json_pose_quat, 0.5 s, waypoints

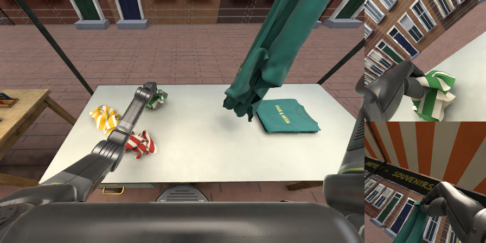R 463 -285 1680, 79 55 -26, 22 15 96, 0, tips 14 40 125, 21 52 126, 4 54 127, -13 47 122, -27 49 109. L 692 175 919, 41 1 -91, -91 0 -41, 2, tips 16 -34 125, 21 -51 126, 4 -50 127, -13 -49 122, -28 -49 109. Base. Head 0 54. Camera 66 -2 1464, 59 0 -81, 0 -100 0
{"right": {"position": [0.463, -0.285, 1.680], "rotation": [0.279, 0.368, 0.704, 0.539], "gripper": 0.000, "thumb": [0.014, 0.040, 0.125], "index": [0.021, 0.052, 0.126], "middle": [0.004, 0.054, 0.127], "ring": [-0.013, 0.047, 0.122], "little": [-0.027, 0.049, 0.109]}, "left": {"position": [0.692, 0.175, 0.919], "rotation": [0.150, -0.694, 0.689, -0.143], "gripper": 0.002, "thumb": [0.016, -0.034, 0.125], "index": [0.021, -0.051, 0.126], "middle": [0.004, -0.050, 0.127], "ring": [-0.013, -0.049, 0.122], "little": [-0.028, -0.049, 0.109]}, "base": [0.000, 0.000, 0.000], "head": [-0.002, 0.942]}

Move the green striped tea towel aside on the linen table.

{"right": {"position": [0.463, -0.284, 1.680], "rotation": [0.280, 0.367, 0.705, 0.539], "thumb": [0.020, 0.074, 0.109], "index": [0.019, 0.032, 0.117], "middle": [0.005, 0.042, 0.121], "little": [-0.027, 0.048, 0.109]}, "left": {"position": [0.696, 0.227, 0.956], "rotation": [0.186, -0.702, 0.666, -0.173], "gripper": 0.000, "thumb": [0.019, -0.068, 0.110], "index": [0.019, -0.033, 0.117], "middle": [0.005, -0.038, 0.121], "ring": [-0.012, -0.048, 0.121]}}
